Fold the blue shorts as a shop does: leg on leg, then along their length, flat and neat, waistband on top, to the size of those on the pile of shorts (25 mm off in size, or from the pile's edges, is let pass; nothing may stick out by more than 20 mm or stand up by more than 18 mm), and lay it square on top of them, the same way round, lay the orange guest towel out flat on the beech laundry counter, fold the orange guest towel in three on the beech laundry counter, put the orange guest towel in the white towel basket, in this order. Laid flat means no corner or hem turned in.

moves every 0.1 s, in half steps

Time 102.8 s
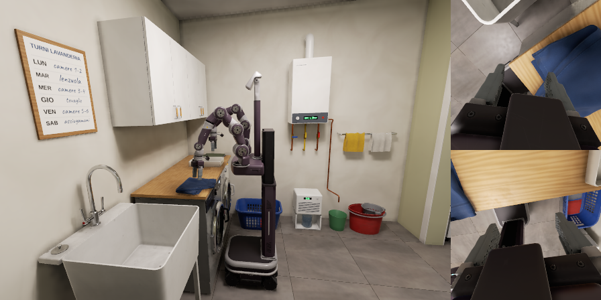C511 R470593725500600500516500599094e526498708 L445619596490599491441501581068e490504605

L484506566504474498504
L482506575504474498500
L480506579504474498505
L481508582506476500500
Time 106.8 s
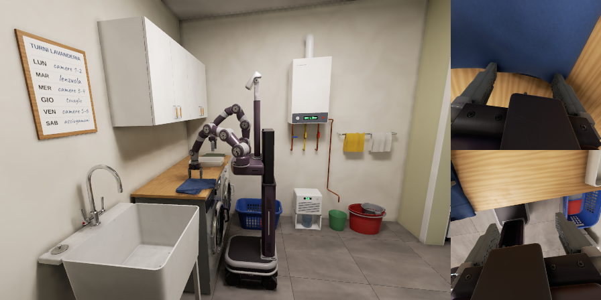C511 R470593725500600500516500599094e526498708 L431646673500600500402500520092e468536648

hold
L501502499
L501506499
L501510499
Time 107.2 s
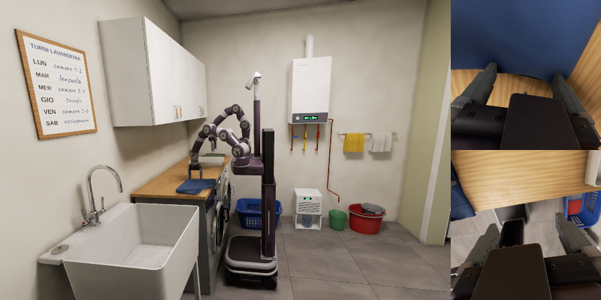C511 R470593725500600500516500599094e526498708 L430647673500600500402500520092e468536648

L500510497
L500510497
L501510499501498501500
L501510499
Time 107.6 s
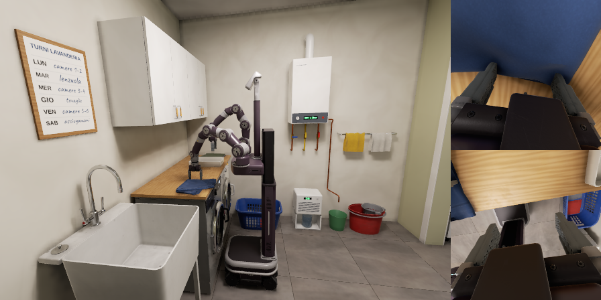C511 R470593725500600500516500599094e526498708 L430649673500600500402500519092e467538648

L501512499
L500512497
L500514497
hold
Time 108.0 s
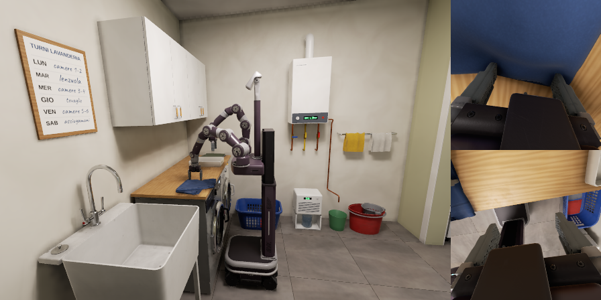C511 R470593725500600500516500599094e526498708 L430650673499600501402499519091e467539648

L501498499
L501498499
hold
hold
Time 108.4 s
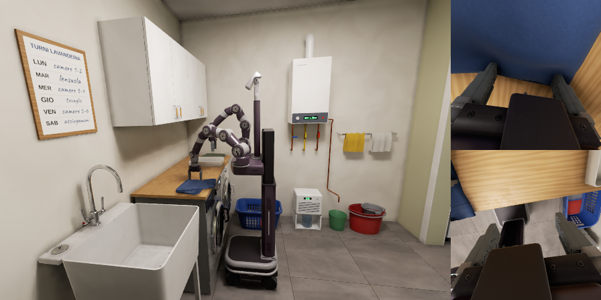C511 R470593725500600500516500599094e526498708 L430650673499600500402499519092e467538648

hold
hold
L511484497499502499493
L522466496499502499490
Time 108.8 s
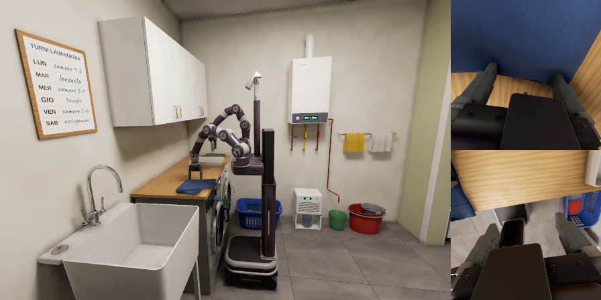C511 R470593725500600500516500599094e526498708 L431648673499600500402499520092e467537648

L532458494500500497490
L539462492500500497500
L549476490500500500500
L560490489500500503500
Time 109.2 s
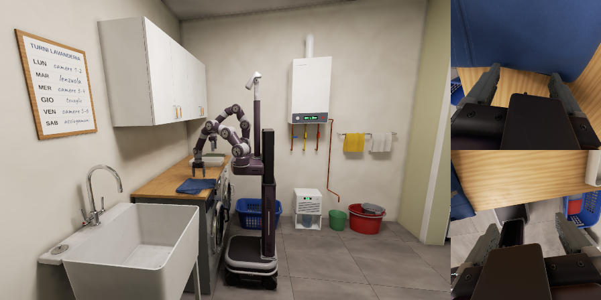C511 R470593725500600500516500599094e526498708 L440642672499600500402499520082e473529647

L571498486500500503478
L578500484500500503468
L573502485502500504500
L560504487502500504500
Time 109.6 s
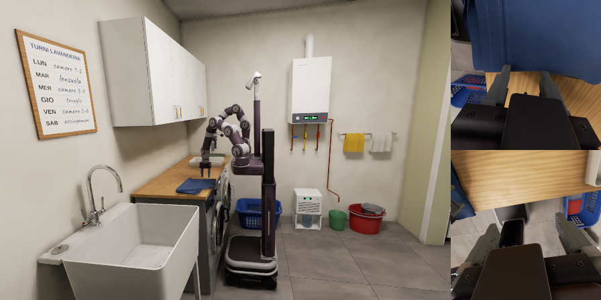C511 R470593725500600500516500599094e526498708 L455642669496600501402496520050e481523647

L542510492
L525516496
L515522498
L511522497
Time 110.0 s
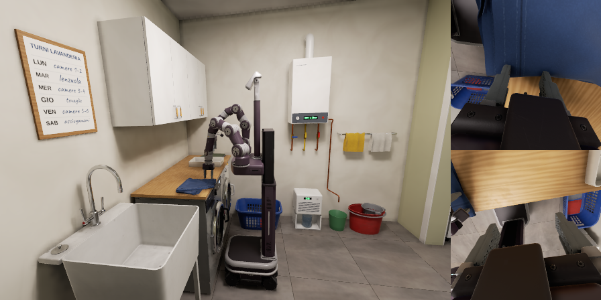C511 R470593725500600500516500599094e526498708 L459646668495600501402495520050e483524648

L508514497
hold
hold
hold
L501502499
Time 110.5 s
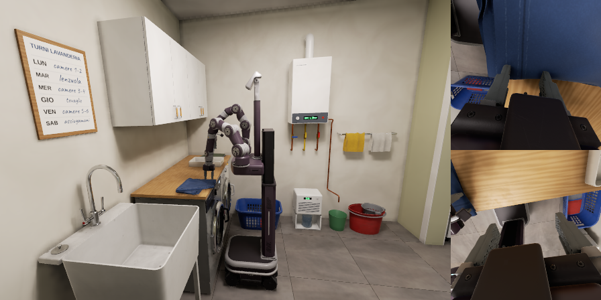C511 R470593725500600500516500599094e526498708 L460647668496600501402495520050e482525649

L499506499
L499510499
L501510499
L501510499
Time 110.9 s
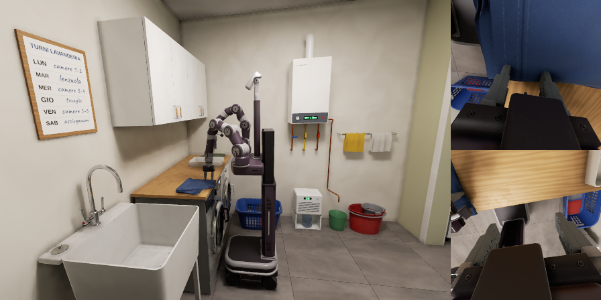C511 R470593725500600500516500599094e526498708 L460649668496600501402496520050e481527650

L501510499
L501512499
L501514499500500503500
L501498499500500500500
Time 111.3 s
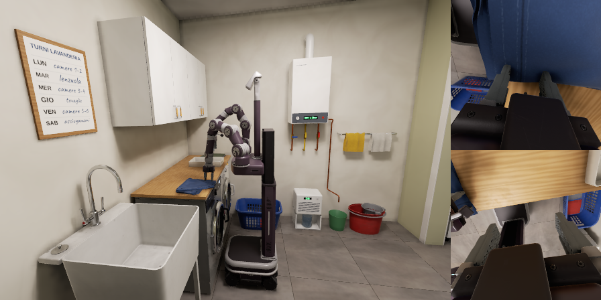C511 R470593725500600500516500599094e526498708 L460650668495600501402495520049e481528650

L501496499500500500500
hold
hold
hold
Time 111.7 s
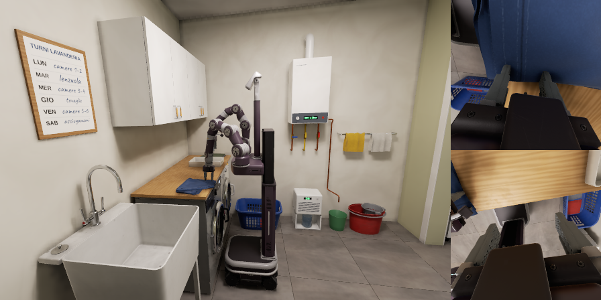C511 R470593725500600500516500599094e526498708 L460650668496600501402496520050e481527650

hold
L494482497500500503503
L487464496500500503505
L481456494
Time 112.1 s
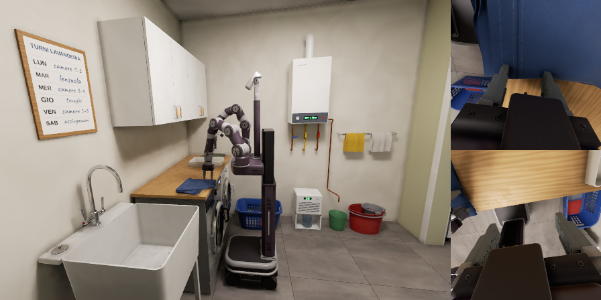C511 R470593725500600500516500599094e526498708 L458645668494600501402494520055e482525649

L477456493
L468466485497498497500
L455474478494498497505
L443482468493498496500
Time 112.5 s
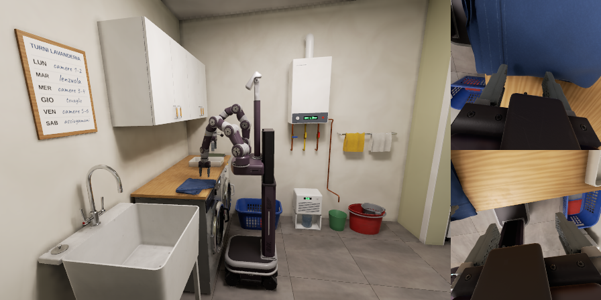C511 R470593725500600500516500599094e526498708 L450639664496600499402496519060e481521644

L433484461490498496500
L427486456490498496500
L425488455491498498504
L428490457491498498500
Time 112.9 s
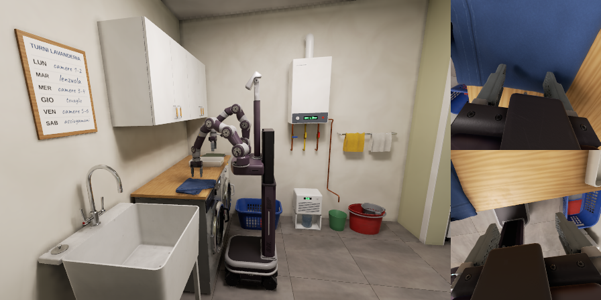C511 R470593725500600500516500599094e526498708 L434636656500600493402501518064e473524639

L435494461491496498500
L443498468493496496500
L448500475493498496500
L452504479494500497500
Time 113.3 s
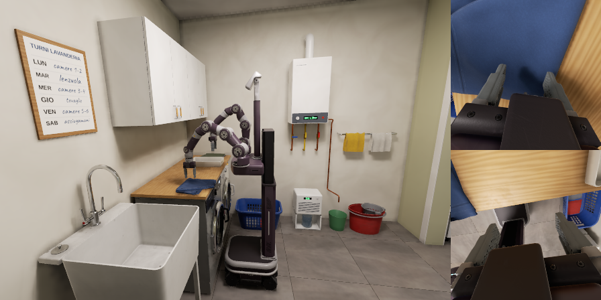C511 R470593725500600500516500599094e526498708 L422636650504599488401505516064e466529637

L454508480493498499500
L458508481494498497500
L464508484494498497500
L468506488494498497500
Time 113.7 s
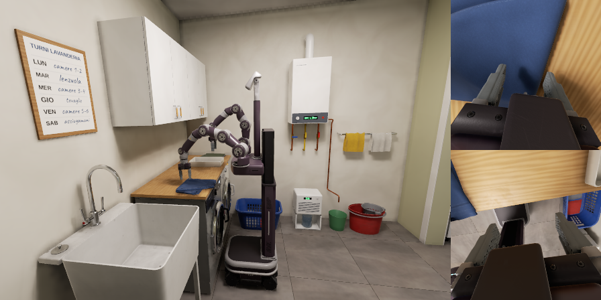C511 R470593725500600500516500599094e526498708 L414638646506598484401509514064e460537636

L477506490494498497500
L487502494
hold
hold
